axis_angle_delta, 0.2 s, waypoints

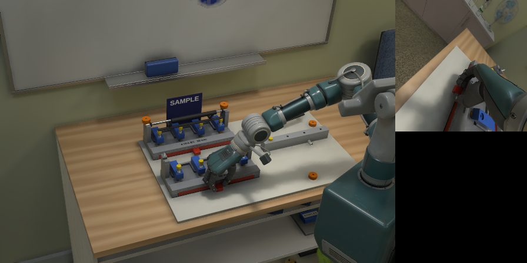R 524 -11 36, 11 -4 -99, 32 95 0, 23, tips 15 27 124, 24 65 125, 6 64 125, -10 43 56, -22 42 51. Camera -320 953 1197, 56 -57 -60, -69 -72 4

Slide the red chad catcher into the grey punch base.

position: 0.0 -0.1 1.4; gripper: 3.0; thumb: 0.0 -0.2 0.0; index: 0.0 0.4 0.0; middle: 0.0 0.5 0.0; ring: 0.0 0.0 0.3; little: 0.1 -0.2 0.4
